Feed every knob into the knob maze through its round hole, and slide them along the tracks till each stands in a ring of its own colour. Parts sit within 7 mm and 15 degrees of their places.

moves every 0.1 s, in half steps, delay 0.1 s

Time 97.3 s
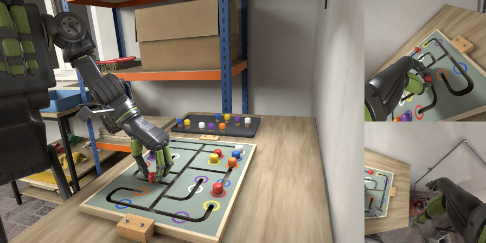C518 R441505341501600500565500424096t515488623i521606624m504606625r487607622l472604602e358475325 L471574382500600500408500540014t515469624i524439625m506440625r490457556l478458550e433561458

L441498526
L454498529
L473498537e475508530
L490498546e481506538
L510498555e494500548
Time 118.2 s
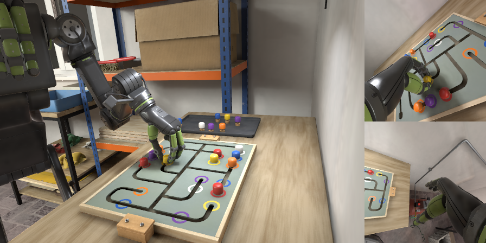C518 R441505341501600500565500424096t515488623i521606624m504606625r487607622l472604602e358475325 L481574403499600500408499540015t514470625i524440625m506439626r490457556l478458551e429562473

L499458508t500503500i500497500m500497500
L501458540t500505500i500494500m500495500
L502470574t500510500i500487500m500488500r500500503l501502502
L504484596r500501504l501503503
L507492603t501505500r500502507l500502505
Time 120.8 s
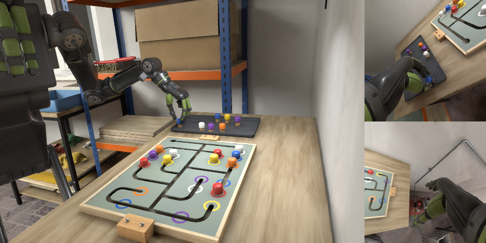C518 R441505342501600500565500424096t515488623i521606624m504606625r487607622l472604602e358475325 L487573484499600500408499539016t515469625i524438625m506438626r490460566l479461559e398546517

L497510500t500497499i500502500m500503499r499500500l501500500
Lt500493499i500506500m500507499r500500499l500500499
Lt500490497i499506499m500508498r500500497l501500497
L499496498t501488496i499506498l501500497
L499478498t501487496r500500497
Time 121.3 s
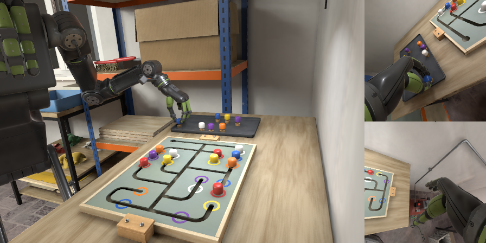C518 R441505342501600500565500424096t515488623i521606624m504606625r487607622l472604602e358475325 L487574484500600500408499539014t515468624i524439626m506439626r490460563l479461557e397547517

L498456494t501489497r500500497l500499498
L495444468t500492498i499503499m500505498l500500498
L493444439r500500497l500500498
L491462413r500499497l500499498
L488484400t501490497i499504499m499506498l500499498
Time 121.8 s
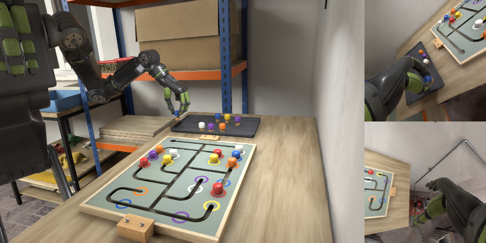C518 R441505342501600500565500424096t515488623i521606624m504606625r487607622l472604602e358475325 L486563475500600500408500539014t515468624i524439625m507439626r490460559l479461554e403546518

L489496395t501488496i499505498
L489502395t501487496m500507497r500499499l500499499
L488512397i499506498m500507497l500499499
L488522407r499499499
L491532436r499499499l500499499
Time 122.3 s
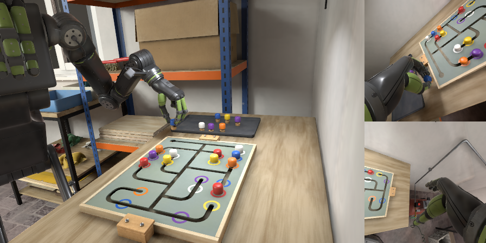C518 R441505341501600500565500424096t515488623i521606624m504606625r487607622l472604602e358475325 L483566445499600501408499539014t515468624i524439625m506439626r490459557l478459551e419553507

L493536468
L494524489t500490497i499505498r500499499
Lt500492498i499504499m500505498r500499499
L498498501
hold
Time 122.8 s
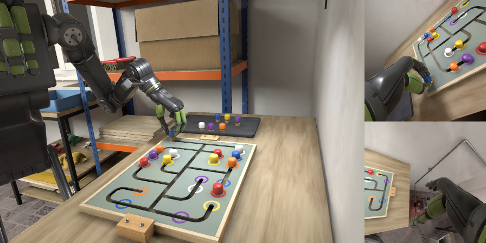C518 R441505342501600500565500424096t515488623i521606624m504606625r487607622l472604602e358475325 L483571441499600500408499539014t515468624i523439625m506439626r490457556l478458551e418555505

hold
L498498501
L498500504
L498506504
L497512502
L497514500
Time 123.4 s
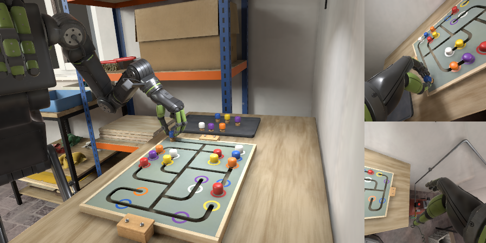C518 R441505341501600500565500424096t515488623i521606624m504606625r487607622l472604602e358475325 L483572442499600500408499539014t515469624i523439625m506439626r490457556l478458551e417555505

L499512498
L511506494
L523500490
L541496481
L554498475
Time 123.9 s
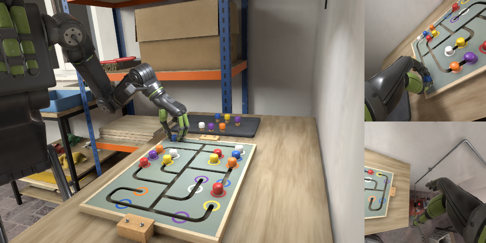C518 R441505342501600500565500424096t515488623i521606624m504606625r487607622l472604602e358475325 L487575440499600500408499539014t515469624i523439625m506439625r490457556l478458551e421555502

L562498472
L562496472
L560496473
L556496474
L541496481
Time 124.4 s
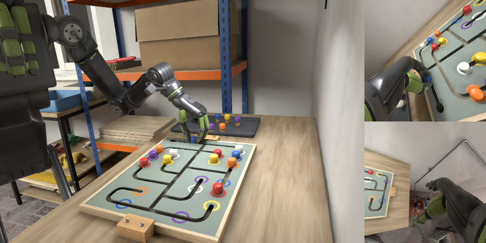C518 R441505341501600500565500424096t515488623i521606624m504606625r487607622l472604602e358475325 L504575433499600501408499540014t515469624i523439625m506439625r490457556l478458551e436554494

L523496484
L501496476
L483496462
L472498445
L468498436
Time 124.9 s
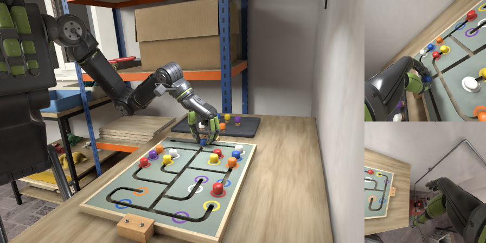C518 R441505342501600500565500424096t515488623i521606624m504606625r487607622l472604602e358475325 L506575425499600500408499540014t515469624i523439625m506439625r490457556l478458551e439555487

L468496433
L470496432
L471498434
L469498435
L469496438
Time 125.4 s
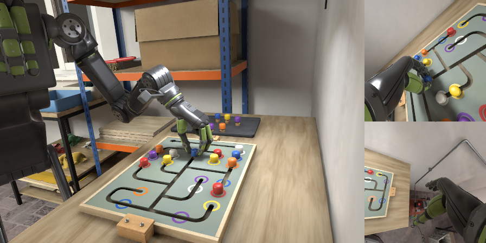C518 R441505341501600500565500424096t515488623i521606624m504606625r487607622l472604602e358475325 L499575409500600501408499540014t515469624i523439625m506439625r490457556l478458551e439558476

L471496444
L479498458
L489498473
L512498480
L536498482
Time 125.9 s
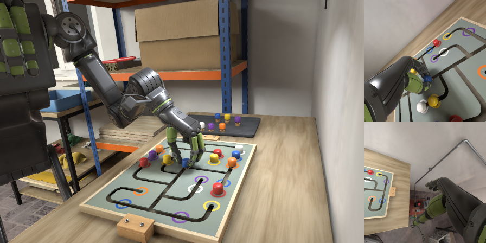C518 R441505341501600500565500424096t515488623i521606624m504606625r487607622l472604602e358475325 L494574395500600501408499540014t515469624i523439625m506439625r490457556l478458551e440558465

L554496478
L563496473
L563496471
L562498472t499490497i500506498
L559496474t500488497m500506498
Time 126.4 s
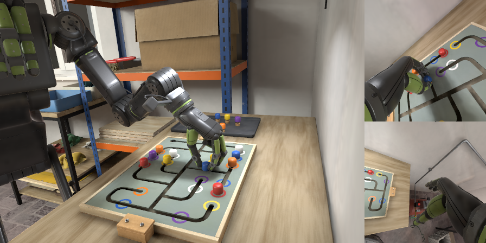C518 R441505341501600500565500424096t515488623i521606624m504606625r487607622l472604602e358475325 L510574388499600501408499540014t515469624i523439625m506439625r490457556l478458551e449553456

L551496478i499506498
L529496482
L504496482m500507497
L484498470t501492498i499504499m500505498
L477496454
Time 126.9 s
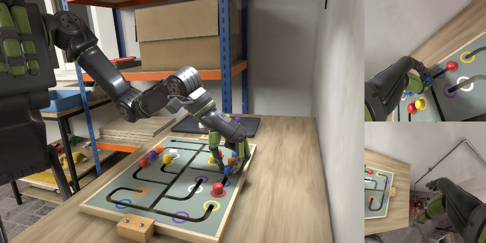C518 R441505341501600500565500424096t515488623i521606624m504606625r487607622l472604602e358475325 L519574383499600501408499540014t514468624i524440625m506439626r490457556l478458551e452549451

L479496458
L484498470
L490498485
hold
hold
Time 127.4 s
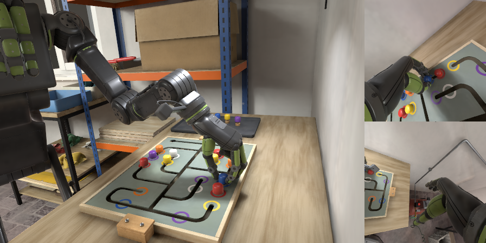C518 R441505341501600500565500424096t515488623i521606624m504606625r487607622l472604602e358475325 L515574374500600501408500540014t515469624i524440625m506439626r490457556l478458551e451548444

hold
L497496500t501494499i499503499m500503499
L499492498t500498500i500501500m500501500
L498474501t500501500i500499500m500499500
L500458510t500503500i500497500m500497500
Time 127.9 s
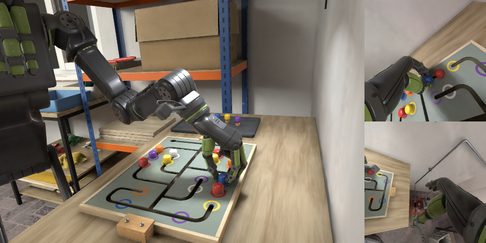C518 R441505341501600500565500424096t515488623i521606624m504606625r487607622l472604602e358475325 L515574374500600500408500540015t515469625i524440625m506438626r490457556l478458551e451548444

L509456541t500505500i500495500m500495500
L519470576t500511500i500488500m500488500r500502504l500502503
L525484600r500501504l500501503
L526494604t500505499m500494499r500502507l501502506
L525498603i500497500l501501503
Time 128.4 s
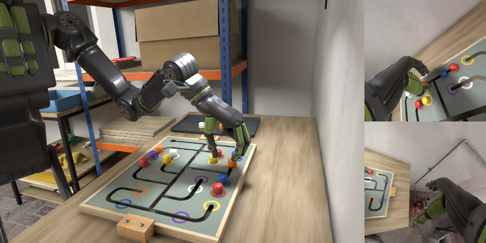C518 R441505341501600500565500424096t515488623i521606624m504606625r487607622l472604602e358475325 L519566388500600500408500540035t515479625i524429625m506428626r490459559l478459553e454548453

L526498601r500500504l501502503
L526496601r500500502l501501503
L526496604r500500502
L525498603r500500502
L525498603l500500501
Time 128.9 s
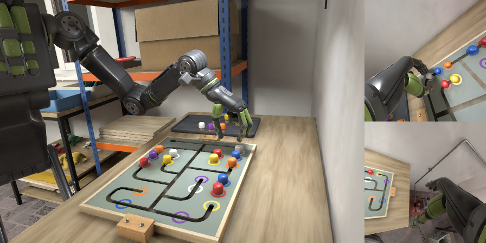C518 R441505341501600500565500424096t515488623i521606624m504606625r487607622l472604602e358475325 L527566418500600500408500540038t515480624i524426625m506426625r490460565l479461559e453549477

L525498603r500500501
L526496601
L526498601
L525498603
L525498603
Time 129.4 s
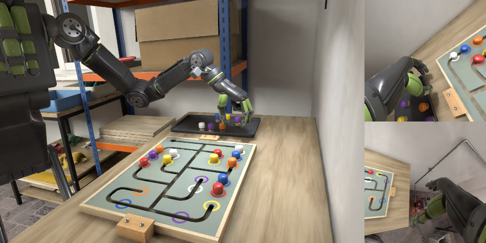C518 R441505341501600500565500424096t515488623i521606624m504606625r487607622l472604602e358475325 L534567446499600500408499540038t515480624i524426625m506426625r490460566l479461559e451545492

L526496601
L525496600
L522498597
L515506574
L511512550
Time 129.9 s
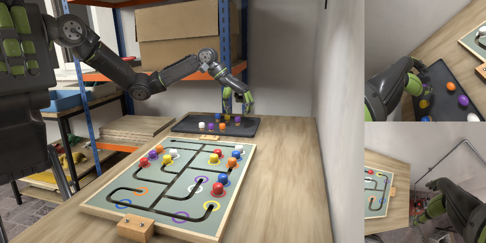C518 R441505342501600500565500424096t515488623i521606624m504606625r487607622l472604602e358475325 L541567473499600500408499540038t515480624i524426625m506426625r490460566l479461559e451541501

L504510525
hold
hold
hold
hold
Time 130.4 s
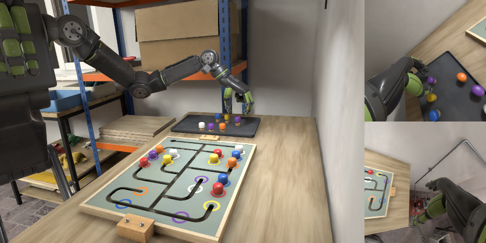C518 R441505341501600500565500424096t515488623i521606624m504606625r487607622l472604602e358475325 L543569477499600500408499540038t515480624i524426625m506426625r490460566l479461559e450540502

L497512500t500495500i500505500m500505500
L497526500t500489500i500512500m500511500
L497528500m500511500
L497518500i500505500
L497508500t501497499i500502499m500502499r500500499
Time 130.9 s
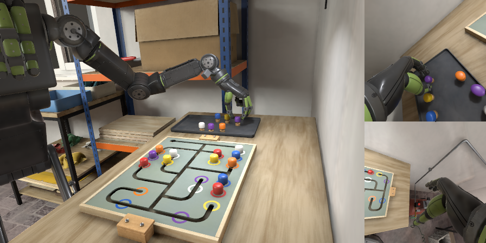C518 R441505341501600500565500424096t515488623i521606624m504606625r487607622l472604602e358475325 L542574477499600500408499539018t515470624i524437625m506437625r490460566l479461559e449542501

Lt501493498i499503499m500503499r500500497l500499498
Ll501500497
L497492500r500500497l501499497
L497472500i500504499m500504499r500500497l501499497
L493450498t500494499r500500497
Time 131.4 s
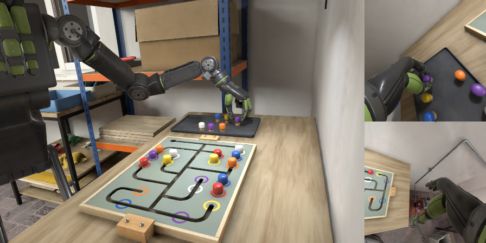C518 R441505341501600500565500424096t515488623i521606624m504606625r487607622l472604602e358475325 L542574477499600500408499539016t515468623i523438625m506437625r490460563l479461556e449542502

L469442483r500500497l500500498
L440444466t500493498r500499497l500500498
L416464451
L406484444t501491498i499504499m499505498r500499497l500499498
L403496444t501490498i499505499
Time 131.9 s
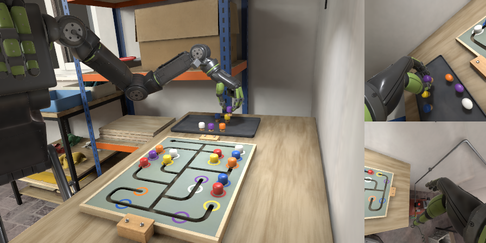C518 R441505341501600500565500424096t515488623i521606624m504606625r487607622l472604602e358475325 L532563471500600501408500539015t515468624i524438625m507438625r490459559l479460553e445544503

L403498444500502503500m499506498r500499498
L403500444t501489497i499506499l500499499
L402500442m500507498r499499499
L403500441
L404502443
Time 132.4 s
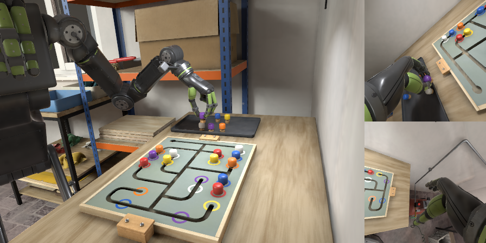C518 R441505341501600500565500424096t515488623i521606624m504606625r487607622l472604602e358475325 L506562456499600501408499540014t515468624i523439626m506438625r490458556l478458551e431552502

L407512446
L415522450
L440532466
L468538482500500500500
L487526493t500490497m500505498r500499500
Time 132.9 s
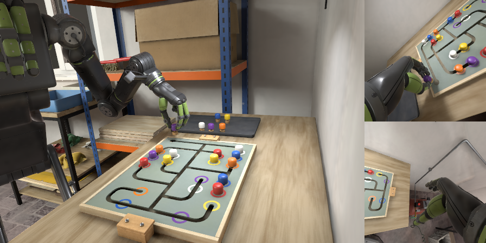C518 R441505341501600500565500424096t515488623i521606624m504606625r487607622l472604602e358475325 L484568442499600500408499540014t515468624i523439626m506439625r489458556l478458551e416558499

Lt500492498i500504498m500504498
hold
Lt500492498
Li499504499
L498498501
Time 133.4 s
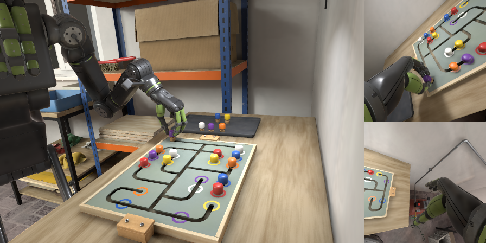C518 R441505342501600500565500424096t515488623i521606624m504606625r487607622l472604602e358475325 L483571441499600500408499540015t515468624i524439625m506438625r490457556l478458551e415558499

L497500502
L497506502
L497512500
L497514500
L500514500
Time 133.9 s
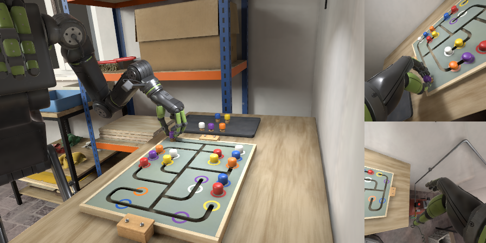C518 R441505342501600500565500424096t515488623i521606624m504606625r487607622l472604602e358475325 L483573441499600500408499540015t514468624i524439625m506438625r490457556l478458551e413558500

L509508495
L523500490
L541496481
L554496475
L562496472
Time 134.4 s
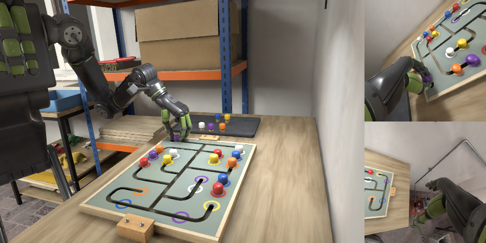C518 R441505342501600500565500424096t515488623i521606624m504606625r487607622l472604602e358475325 L490575439499600500408499540015t514468624i524439625m506438625r490457556l478458551e421558496

L563496471
L562496472
L554496475t501490497i499505498m500505498
L539496482t500491498i499505499
L525496486t500492498i499504499
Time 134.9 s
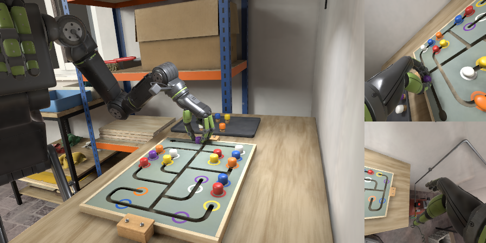C518 R441505341501600500565500424096t515488623i521606624m504606625r487607622l472604602e358475325 L506575431499600501408498540015t515468624i524439625m506438625r490457556l478458551e435557488

L500496474
L481498459
L472498445
L469496438
L468496433
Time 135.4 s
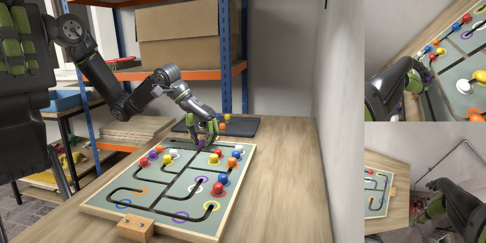C518 R441505341501600500565500424096t515488623i521606624m504606625r487607622l472604602e358475325 L505575421499600501408499540015t514469624i523439625m506438625r490457556l478458551e436558480

L470496432
L470498432
L468498433
L467498435
L467496435
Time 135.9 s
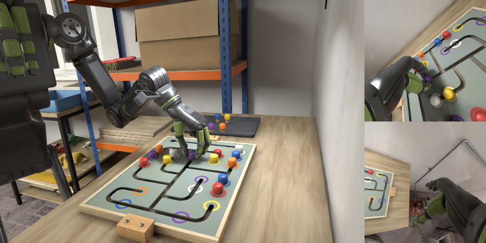C518 R441505341501600500565500424096t515488623i521606624m504606625r487607622l472604602e358475325 L497574403499600501408499540015t514469624i523439625m506438625r490457556l478458551e435560467

L469496435
L471498434
L471498434e500496452
L468496433e513490462
L469496435e520486467
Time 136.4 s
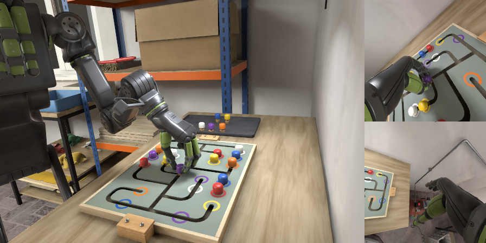C518 R441505341501600500565500424096t515488623i521606624m504606625r487607622l472604602e358475325 L489574385499600501408499540015t514469624i523439625m506438625r490457556l478458551e436559454

L471498437t502491498e523484467
L469498435e519484462
L470496439e523480464
L476496453e520482474
L488498469e515486480
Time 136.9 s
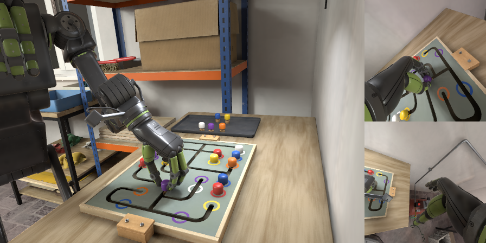C518 R441505341501600500565500424096t515488623i521606624m504606625r487607622l472604602e358475325 L482574369500600501408499540015t515469624i523439625m506438625r490457556l478458551e440556447

L510498480e513488485
L530496484
L548498480
L554498478
L549496492
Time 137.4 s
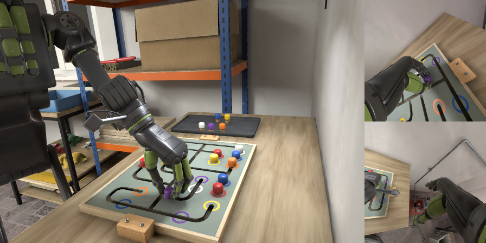C518 R441505341501600500565500424096t515488623i521606624m504606625r487607622l472604602e358475325 L487574362499600501408499540015t515469624i523439625m506438625r490457556l478458551e445551442

L541496514t500490497i499505498
L532496538t500492498m500504499
L526498556
L524498563i500504499
L525496561
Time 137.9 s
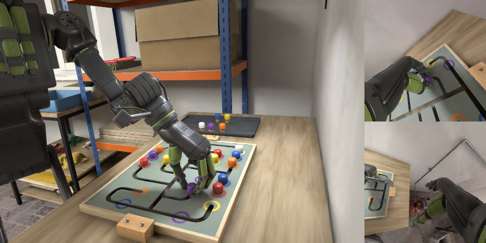C518 R441505341501600500565500424096t515488623i521606624m504606625r487607622l472604602e358475325 L499574369499600501408499540015t514469624i523439625m506438625r490457556l478458551e450550448

L520496548
L513498533
L505498516
L499498506
hold
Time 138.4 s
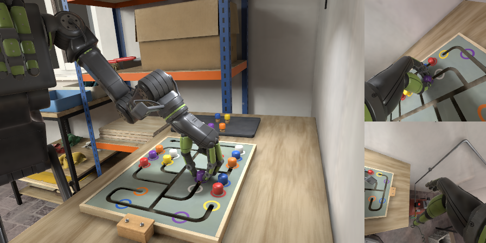C518 R441505341501600500565500424096t515488623i521606624m504606625r487607622l472604602e358475325 L503574379499600501408499540015t514469624i524439625m506438626r490457556l478458551e451551455

hold
L497496500t500496499i499502499m500502499
L497492500t500499500i500501500m500501500
L498472501t500502500i500498500m500498500
L500454510t500504500i500496500m500496500
L512456544500494500500t500510500i500489500m500489500r500501502l500501501
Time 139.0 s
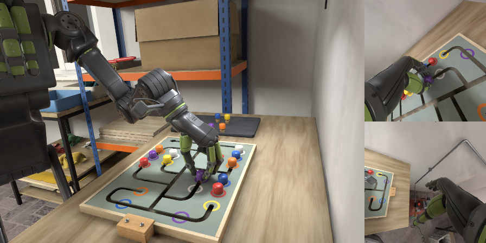C518 R441505341501600500565500424096t515488623i521606624m504606625r487607622l472604602e358475325 L503572379499600501408499540017t514470625i524439625m506437626r490457556l478458551e451551454

L521472582500490500500t500510500i500489500r500500504l500500503
L527488603500488500500m500493500r500501504l500501504e509498577
L530496609500488500500
L531498608500488500500t501501500r500503504l501502505
L530498606500488500500r500502504l501502503
